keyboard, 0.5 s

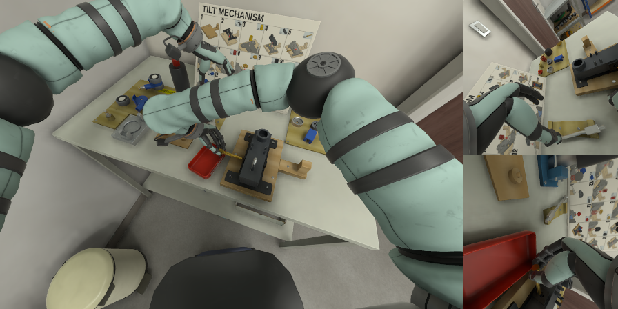R -25 405 270, 51 77 -38, 30 26 92, 9, tips 13 27 105, 20 49 105, 6 49 106. L -39 282 425, -1 100 0, -96 -1 -28, 65, tips 13 -1 105, 20 -78 106, 5 -78 105. Base. Head -6 42. Camera 442, 3 85 53, 100 -3 0

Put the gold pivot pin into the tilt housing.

R> d3 s1 k1 q3 l2 x9
